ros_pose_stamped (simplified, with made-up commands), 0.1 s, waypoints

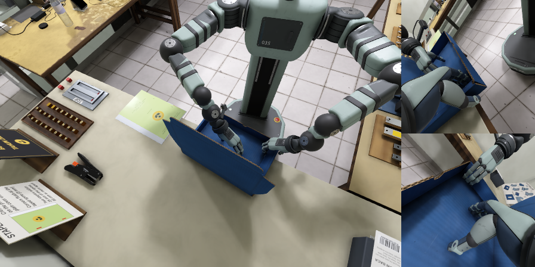R 508 -69 813, 3 1 -100, 35 93 2, 81, tips 13 -7 103, 17 89 104, 3 89 105, -10 90 102. L 485 110 822, 2 12 -99, 19 97 13, 39, tips 13 -20 105, 17 -71 106, 4 -72 105, -10 -71 102. Base. Camera 887 -30 1606, -44 -21 -87, -31 95 -6
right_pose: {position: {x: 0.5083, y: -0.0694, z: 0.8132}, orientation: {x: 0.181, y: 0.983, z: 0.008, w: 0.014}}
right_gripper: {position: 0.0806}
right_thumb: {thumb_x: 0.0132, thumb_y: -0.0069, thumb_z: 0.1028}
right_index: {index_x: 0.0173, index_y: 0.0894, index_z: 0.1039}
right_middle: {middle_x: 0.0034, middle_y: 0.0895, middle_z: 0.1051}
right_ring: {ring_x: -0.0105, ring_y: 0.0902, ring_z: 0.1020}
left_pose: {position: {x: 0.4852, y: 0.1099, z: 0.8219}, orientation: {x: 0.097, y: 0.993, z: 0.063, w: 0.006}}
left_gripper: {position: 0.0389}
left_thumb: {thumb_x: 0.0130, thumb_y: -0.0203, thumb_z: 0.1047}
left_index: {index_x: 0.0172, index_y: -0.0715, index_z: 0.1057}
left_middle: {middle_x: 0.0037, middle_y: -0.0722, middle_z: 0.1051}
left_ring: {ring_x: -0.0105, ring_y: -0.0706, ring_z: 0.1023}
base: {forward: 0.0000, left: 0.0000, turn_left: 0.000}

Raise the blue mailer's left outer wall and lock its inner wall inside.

right_pose: {position: {x: 0.5019, y: -0.0764, z: 0.7908}, orientation: {x: 0.184, y: 0.983, z: -0.028, w: 0.000}}
right_gripper: {position: 0.0688}
right_thumb: {thumb_x: 0.0126, thumb_y: -0.0057, thumb_z: 0.1033}
right_index: {index_x: 0.0173, index_y: 0.0903, index_z: 0.1033}
right_middle: {middle_x: 0.0039, middle_y: 0.0737, middle_z: 0.1081}
right_ring: {ring_x: -0.0104, ring_y: 0.0904, ring_z: 0.1020}
left_pose: {position: {x: 0.4865, y: 0.1125, z: 0.8199}, orientation: {x: 0.097, y: 0.993, z: 0.064, w: 0.004}}
left_gripper: {position: 0.0347}
left_thumb: {thumb_x: 0.0126, thumb_y: -0.0252, thumb_z: 0.1047}
left_index: {index_x: 0.0172, index_y: -0.0735, index_z: 0.1057}
left_middle: {middle_x: 0.0036, middle_y: -0.0708, middle_z: 0.1045}
left_ring: {ring_x: -0.0105, ring_y: -0.0695, ring_z: 0.1025}
base: {forward: 0.0001, left: 0.0001, turn_left: 0.000}
